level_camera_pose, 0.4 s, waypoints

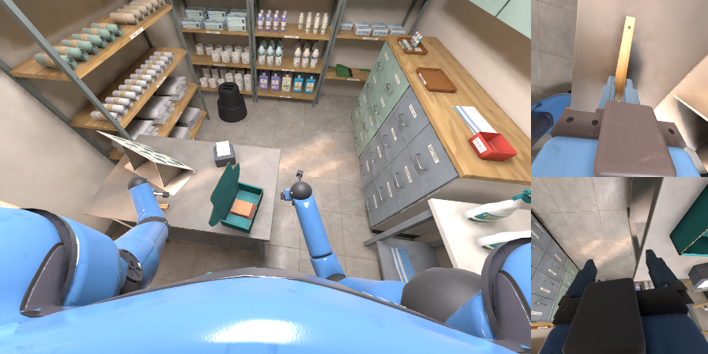R 132 770 382, 2 93 37, -100 3 -1, 90. L -600 873 383, -26 97 2, 7 0 100, 18. Base. Camera 899, 0 84 54, 100 0 0
R533692346502593537400503499090 L350718346474597502507500600018 B500500500

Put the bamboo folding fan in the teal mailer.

R533692345 L350709346474597502507500600000
